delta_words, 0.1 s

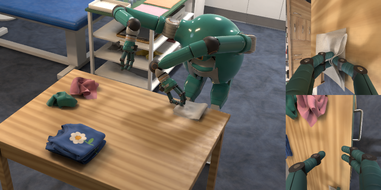R -70 1076 1914, -19 91 -37, 42 42 81, 39, tips 0 -28 146, 12 27 147, -12 27 147. L 228 1173 1716, 57 63 -52, -57 76 30, 0, tips 0 5 142, 12 -7 144, -12 -7 145. Base. Camera 1978, 1 55 84, 100 -2 0

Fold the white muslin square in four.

R close 1t500500500i500500500m500500500 L right 1 up 1 near 1t500495498i500504499m500505499
